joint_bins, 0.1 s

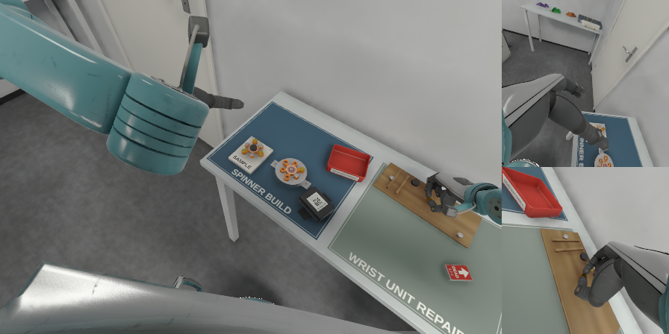R joints 17 51 -27 86 42 -42 16, 486 -408 23, 0 0 -100, 100 4 0, 2, tips 18 33 107, 18 57 109, 6 44 66. L joints 99 34 -98 144 -132 115 24, 420 143 336, 72 -36 -59, -23 -93 29, 96, tips 15 12 123, 21 -106 124, 4 -106 125. Torso joints 382. Base. Camera 114 12 626, 54 10 -83, 18 -98 0

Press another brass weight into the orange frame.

130 126 128 136 121 119 135 0 128 128 128 128 128 128 128 128 128 128 128 128 128 128 128 128 255 128 128 128 128 128 128 128 128 128 128 128 128 128
